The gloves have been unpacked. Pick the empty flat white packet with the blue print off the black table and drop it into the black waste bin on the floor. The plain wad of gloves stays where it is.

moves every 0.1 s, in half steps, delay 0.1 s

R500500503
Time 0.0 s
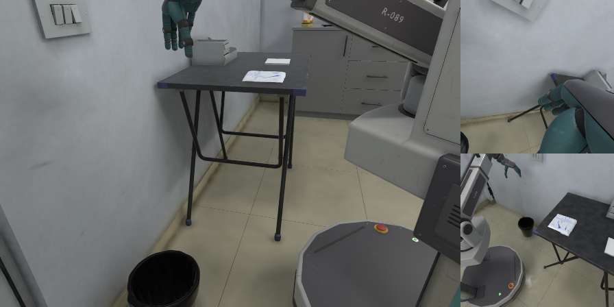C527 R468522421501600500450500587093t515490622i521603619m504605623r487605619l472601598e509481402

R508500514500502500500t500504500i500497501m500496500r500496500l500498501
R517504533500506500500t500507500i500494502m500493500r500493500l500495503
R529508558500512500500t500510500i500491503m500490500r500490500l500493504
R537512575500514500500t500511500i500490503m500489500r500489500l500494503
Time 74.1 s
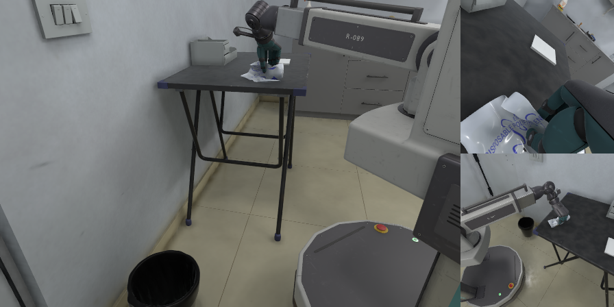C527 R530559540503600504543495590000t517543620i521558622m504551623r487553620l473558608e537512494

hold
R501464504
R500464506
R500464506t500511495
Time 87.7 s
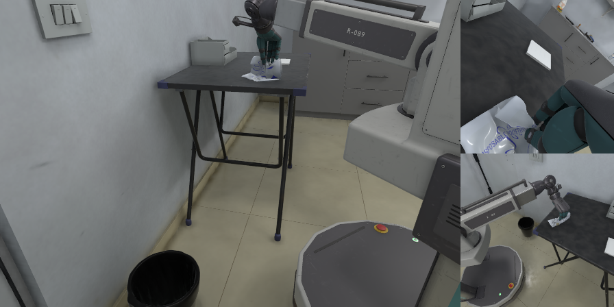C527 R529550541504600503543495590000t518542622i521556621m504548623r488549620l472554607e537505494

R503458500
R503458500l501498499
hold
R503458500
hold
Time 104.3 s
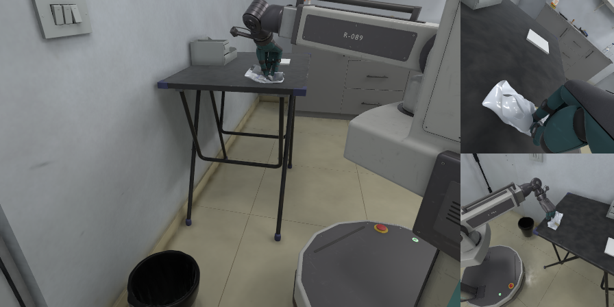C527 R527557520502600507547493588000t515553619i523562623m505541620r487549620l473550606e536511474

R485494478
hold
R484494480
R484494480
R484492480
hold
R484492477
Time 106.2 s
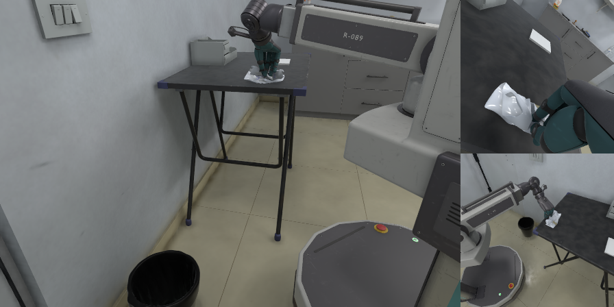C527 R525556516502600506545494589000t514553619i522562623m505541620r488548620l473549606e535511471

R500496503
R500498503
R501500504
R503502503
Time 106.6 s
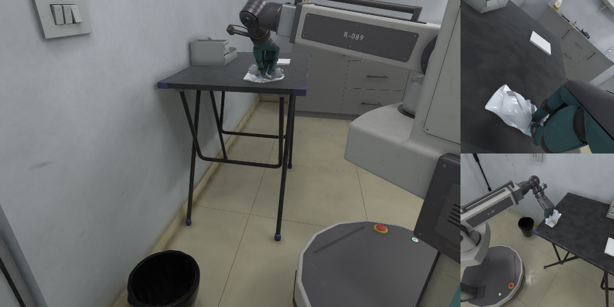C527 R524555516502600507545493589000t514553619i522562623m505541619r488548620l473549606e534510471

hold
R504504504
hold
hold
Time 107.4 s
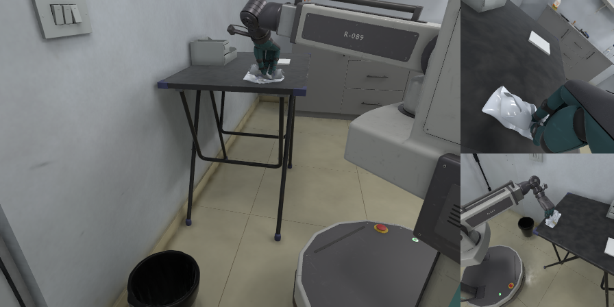C527 R525555517502600507546493589000t514553619i522562623m505541619r488548620l473549606e535510472

R499490499t505523484i497475490m500497498
R499488501t505519488i498477492m500498499
R501486504t504517490i497479493m500499500
R500484506t503515492i495481494
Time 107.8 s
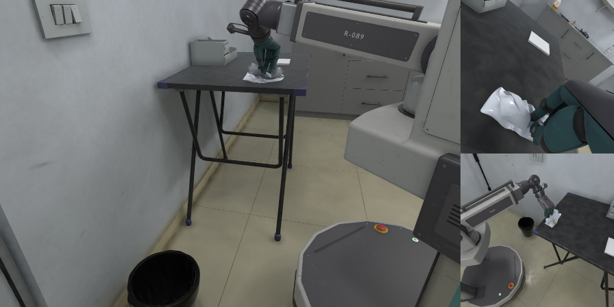C527 R525554516502600506546493589000t516553619i527560622m505542620r488548620l473549606e535509472

R500484506t502513492i493483494m500499499
R501484504t503512493i495483494
R501484504t503511494i495484495
R501484504t503511494m500501500
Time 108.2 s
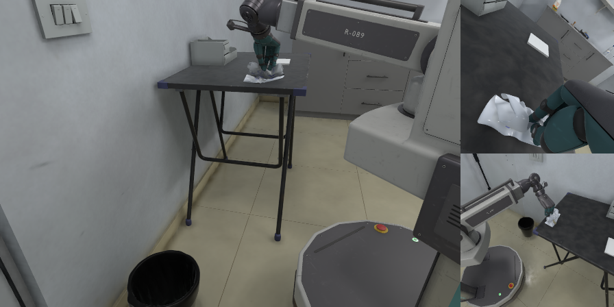C527 R525551517502600506546493589000t514553619i525560622m505541620r488548620l473549606e535507473

R501482504l499500500
R503482506t503510495
R503480506
R503478506i497484495m500501501
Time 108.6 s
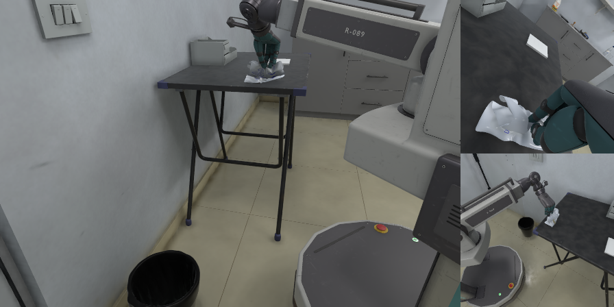C527 R525550517502600506546493589000t514553619i524560622m505541619r488548620l473549606e535506473

R501476504
R501476504
R501476504
R500474506
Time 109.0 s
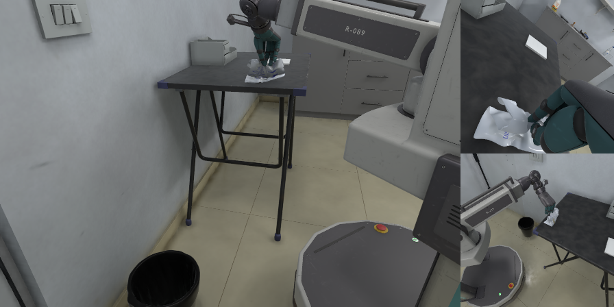C527 R525547517503600506546494589000t514553619i524560622m505541619r488548620l472549606e535503473

R500474506i496485495
R500474506
R501474504
R501476504
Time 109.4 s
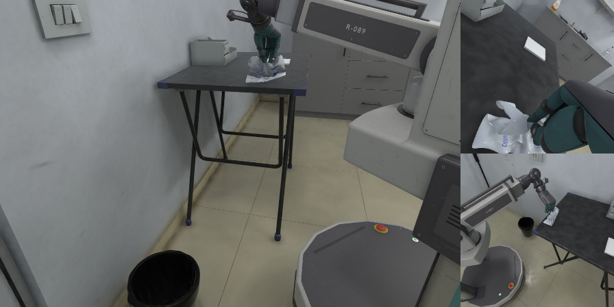C527 R525544518503600506546493589000t514552619i523561622m505541619r488548620l472549606e535501474

R501480501
R501484501
R503488500
hold
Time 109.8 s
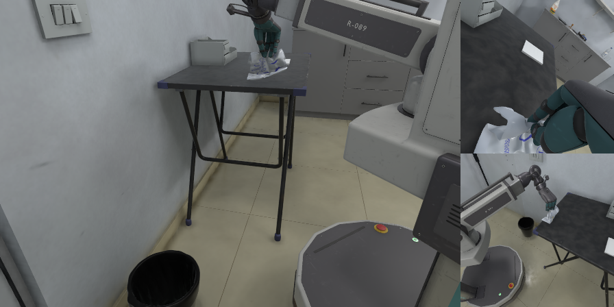C527 R525540519502600507546493589000t514552619i523561622m505541619r488548620l472549606e534497475

R503500497
hold
hold
R500504500
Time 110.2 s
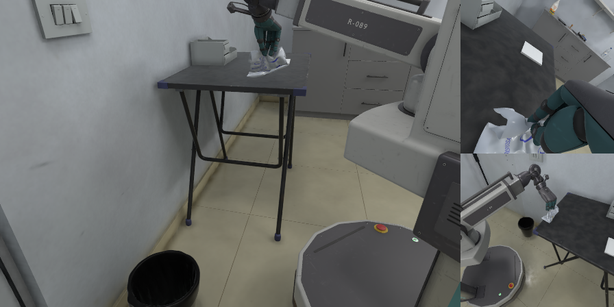C527 R525540519502600507546493589000t514552619i523561622m505541619r488548620l472549606e534498474

R500502500
R501502499
R504502499
R503502500
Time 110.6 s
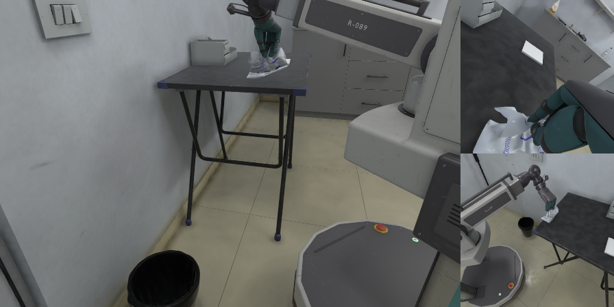C527 R525541518502600507546493589000t514552619i523561622m505541619r488548620l472549606e535498474

hold
hold
hold
R493494490
R484488477
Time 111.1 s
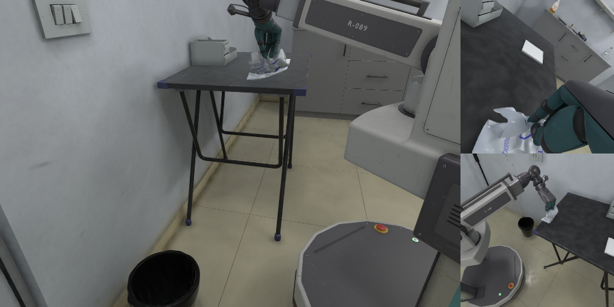C527 R525541518502600507546493589000t514552619i523561622m505541619r488548620l472549606e534499473

R470484459
R455484440
R438486419500496503500
R417492397498492504500
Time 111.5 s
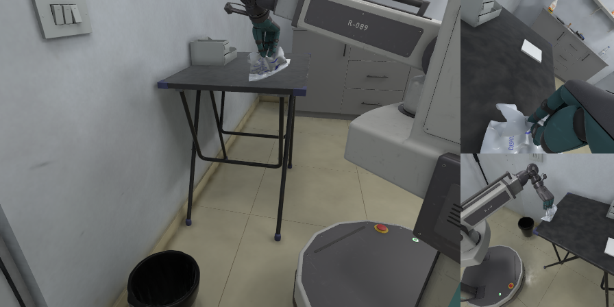C527 R522539512503600507548492587000t514553619i523562623m505541620r487549620l472549606e531497468

R400498375498488504500t503509495
R381506352498482507500
R357516327498472507500
R337524302498464510500
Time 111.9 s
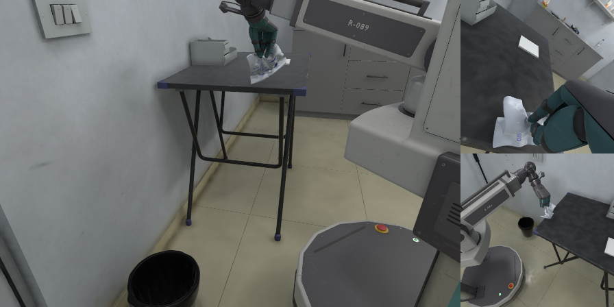C527 R520539508501600508553493584000t515553619i523563623m505542620r487550620l472549606e528497465

R319536275497456511500
R501496499500498497500
hold
hold
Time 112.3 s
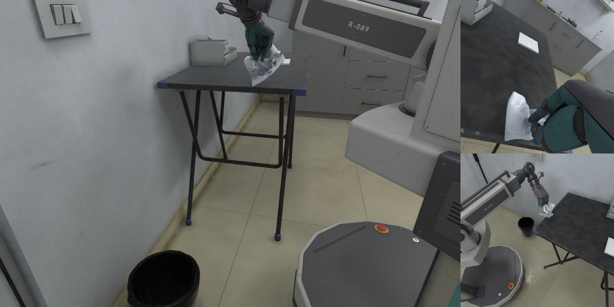C527 R516541504497600509556494583000t515553619i522564623m505542620r487550620l472550606e526499462

Rl501500500
hold
hold
R505500506
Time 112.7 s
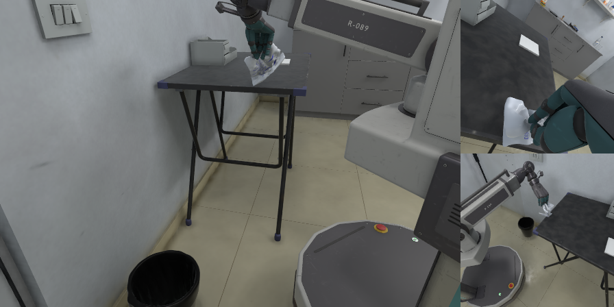C527 R517540505500600508554493584000t515552619i522562623m505541620r488548620l473549606e527498463

R508500509
hold
hold
hold
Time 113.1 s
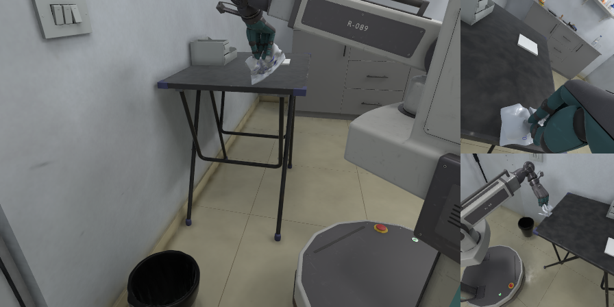C527 R518540505500600508555493583000t515552619i522562623m505541620r488548620l473549606e527498464

hold
hold
hold
R496494498
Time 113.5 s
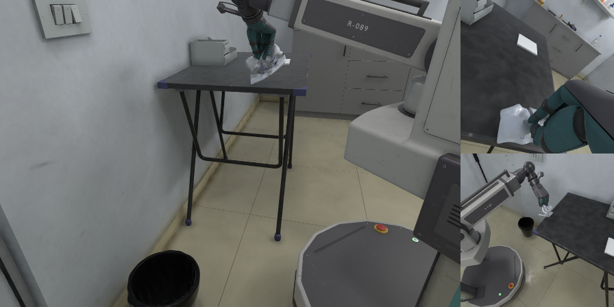C527 R518540506500600508556493583000t515552619i522562623m505541620r488548620l473549606e527498464

R493488496
R492482491
R489480488
R485478484
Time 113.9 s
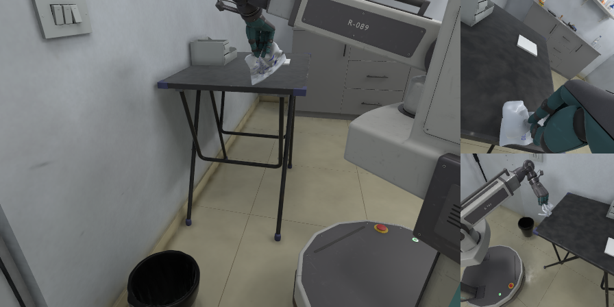C527 R517538505500600508555493583000t515552619i522562623m505541620r488548620l473549606e527496464

R481476480
R477474475
R470472471
R464472465
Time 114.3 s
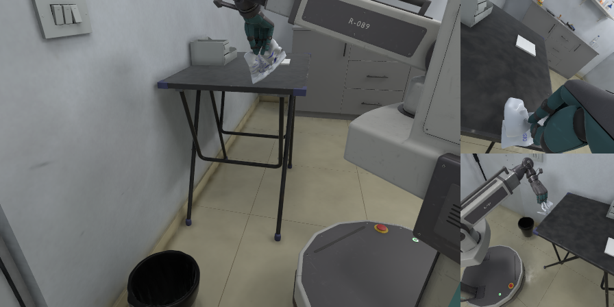C527 R516535502501600508556493582000t515553619i522563623m505541620r487549620l473550606e525494461

R460474460
R455474457
R452476454
R448478450
